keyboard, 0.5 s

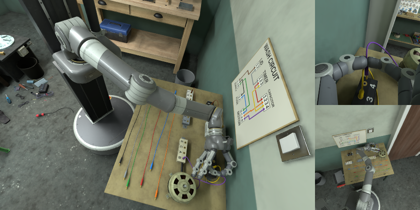R 349 660 76, 1 21 -98, -100 -7 -3, 0, tips 0 -12 157, 30 114 166, 0 7 159, -30 113 166. Base. Camera 760, 9 84 54, 99 -11 0

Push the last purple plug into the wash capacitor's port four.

> d2 f23 s2
